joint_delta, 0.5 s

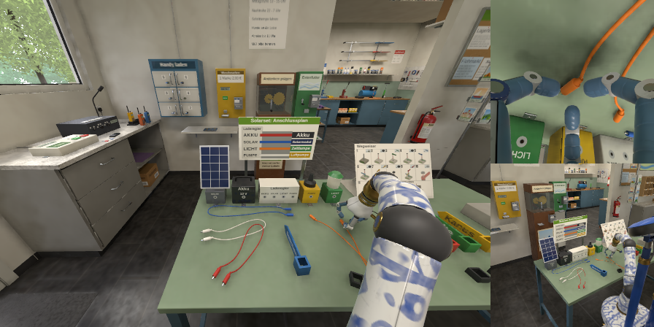R joints 40 35 5 73 13 66 -129, 554 -292 787, 24 13 -96, 0 99 13, 30, tips 0 -23 133, 19 11 133, -20 12 133. Torso joints 275. Base. Camera 32 150 1331, 90 -1 -45, -1 -100 0

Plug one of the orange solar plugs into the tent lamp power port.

R491496498543505449523501t500500500i501501500m500500500 B500500500
